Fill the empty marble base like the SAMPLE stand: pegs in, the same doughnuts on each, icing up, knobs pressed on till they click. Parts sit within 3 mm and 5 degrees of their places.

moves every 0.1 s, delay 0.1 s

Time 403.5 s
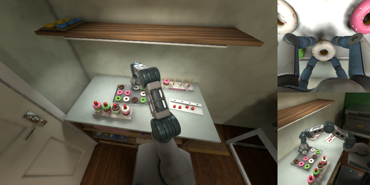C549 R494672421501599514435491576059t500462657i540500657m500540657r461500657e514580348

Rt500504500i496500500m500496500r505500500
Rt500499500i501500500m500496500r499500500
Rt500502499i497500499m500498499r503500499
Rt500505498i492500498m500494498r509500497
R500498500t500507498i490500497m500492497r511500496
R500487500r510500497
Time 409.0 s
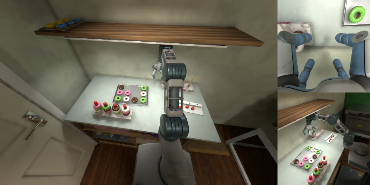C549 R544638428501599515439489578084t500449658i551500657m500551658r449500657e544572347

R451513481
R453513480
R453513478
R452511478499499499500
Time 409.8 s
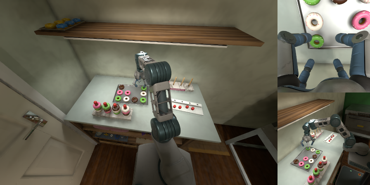C549 R503648410503599513437491577084t500449658i551500657m500551658r449500657e521564336

R452508478500499500500
R452507478
R452506478500499500500
R451506478
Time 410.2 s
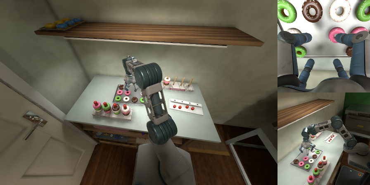C549 R482651401503599514437491577084t500449658i551500657m500551658r449500657e510564331

R452506478
R452505478500499500500
R455504479
R462504483
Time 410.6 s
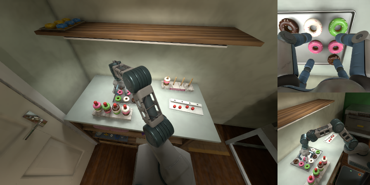C549 R461654391503599514436491576084t500449658i551500657m500551658r449500657e499565327

R473503487
R487501494
R496500498
hold
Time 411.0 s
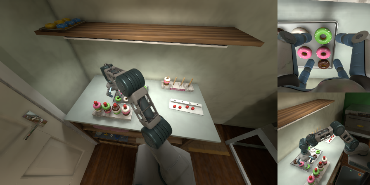C549 R452655387503599514436491576084t500449658i551500657m500551658r449500657e492567324

hold
R501511498t500505500i496500501m500495500r505500501
R502523496
R502531496t500505500i495500500m500495500r505500500
R501532496t500506500i495500500m500495500r506500500
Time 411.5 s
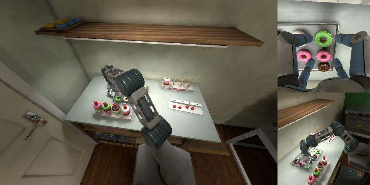C549 R452660386503599514436491576077t500452658i548500658m500548658r452500658e492568325

R501527498t500506500i495500500m500494500r506500500
R501519499t500506500i495500500m500494500r506500500
R501509500t500506500i495500500m500494500r506500500
Rt500506500i495500500m500494500r506500500
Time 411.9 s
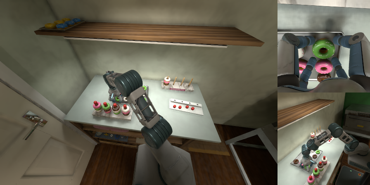C549 R452671385503599514436491576064t500459658i542500658m500542658r459500658e490571327

R500500500t500506500i495500500m500494500r506500500
Rt500501500i495500500m500499500r506500500
Rt500503499i497500499m500496499r503500499
Rt500506498i493500498m500491497r507500497
Rt500508497i490500497m500488496r510500496
hold
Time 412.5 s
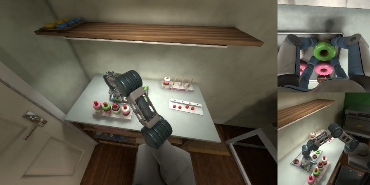C549 R452672385503599514436491576054t500464658i538500658m500538658r464500658e490571327

R500498500m500490497
R500486500
R502474501
R513471507
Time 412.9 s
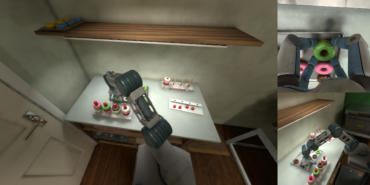C549 R452670385503599514436491576051t500466657i537500657m500536657r466500657e490571327

R526476513
R539481518
R546485518
R551488513
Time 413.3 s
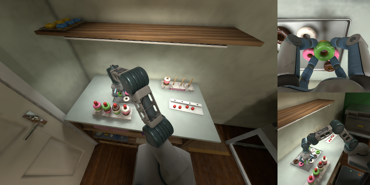C549 R462659390503599514436491576050t500466657i536500657m500536657r466500657e498566327

R553490508
R553493502500501500500
R553497496e527487490
R553500489
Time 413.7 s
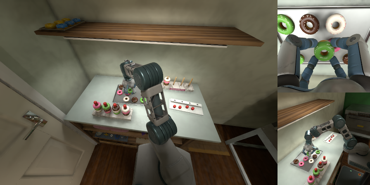C549 R484655394503599514436491576049t500467657i536500657m500535657r467500657e512560326

R551501485
R552502484
R552502485499501500500
R552499489
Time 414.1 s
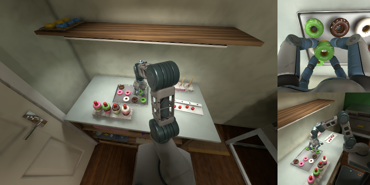C549 R507655388503599514436491577049t500467657i535500657m500535657r467500657e524554320

R553496494500501499500
R553493502
R552491509500501499500
R550488516
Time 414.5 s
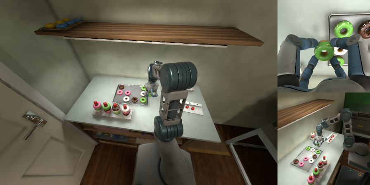C549 R529654386503599514437491577049t500467657i535500657m500535657r467500657e535552315

R548486520
R546485524
R545485526501501499500
R544484529
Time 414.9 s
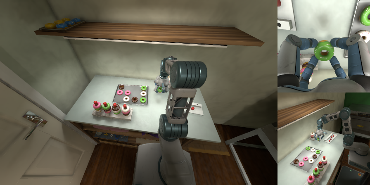C549 R550648394504599514438491578049t500467657i535500657m500535657r467500657e545553320

R542484530
R541484532501501500500
R540485533t500504499i492500497
R539485534
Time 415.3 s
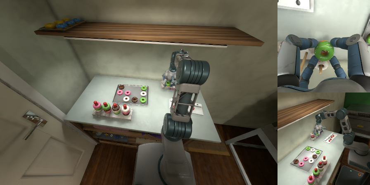C549 R568641407504599515438491578049t500467657i535500657m500535657r467500657e554557329

R538486534
R535488534502501500500
R531492531
R523499523
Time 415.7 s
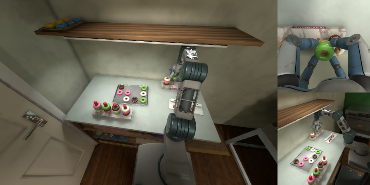C549 R583636420504599515439491579049t500467657i535500657m500535657r467500657e564568342

R515504516
R507503509
hold
hold
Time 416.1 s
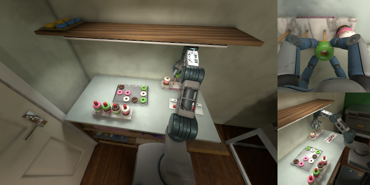C549 R592636428504599516439490579049t500467657i535500657m500535657r467500657e569578349

R500500500501500500500
R501500500
hold
hold
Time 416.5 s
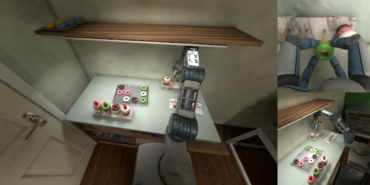C549 R592636429504599517439489579049t500467657i535500657m500535657r467500657e570577349

hold
R499507500
R499515499
R499523499
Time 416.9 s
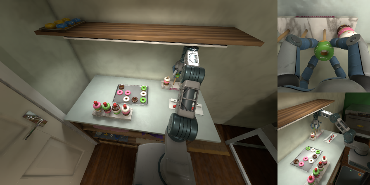C549 R592638429504599517439489579049t500467657i535500657m500535657r467500657e569577349

R500528500499500500500
R500534500
R500539501499500500500
R499536500498500500500
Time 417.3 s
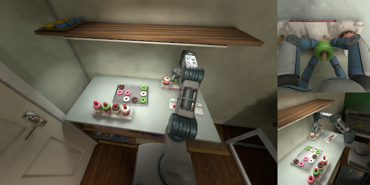C549 R592651428504599515439490579049t500467657i535500657m500535657r467500657e569578349

R499530500
R500521500
R500514500
R500508500
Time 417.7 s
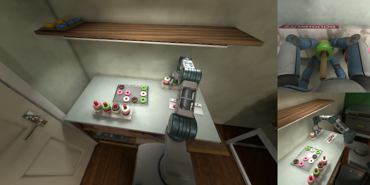C549 R592663429504599514439491579049t500467657i535500657m500535657r467500657e570582352

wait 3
Rt500503499i495500498m500494498r505500498
R500500500t500501500i498500500m500498500r502500500
Rt500499500i501500500m500501500r499500500
R500498500t500497500i503500500m500503500r497500500
R500486500t500495500i505500500m500505500r495500500
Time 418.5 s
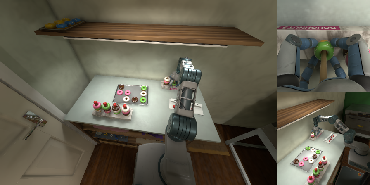C549 R592664429504599514439491579050t500466657i536500657m500535657r466500657e570582352

R500471500501500500500t500483500i516500500m500516500r484500500
R500457499502500500500t500485500i513500500m500513500
R500452498502500500500t500490500i509500500r489500500
R499458495
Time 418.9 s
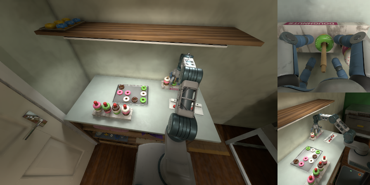C549 R592653429504599516439490579077t500451657i548500657m500548657r453500657e569579350

R496469490
R488477477
R479482465499499499500
R470489461
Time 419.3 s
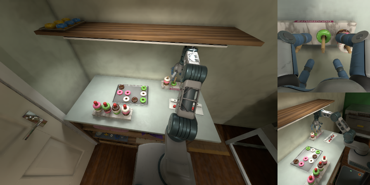C549 R589639423504599517439489579083t500449657i551500657m500551657r449500657e567570343

R463498464
R456508472498500500500
R452513479
R449517486498499501500e472494491
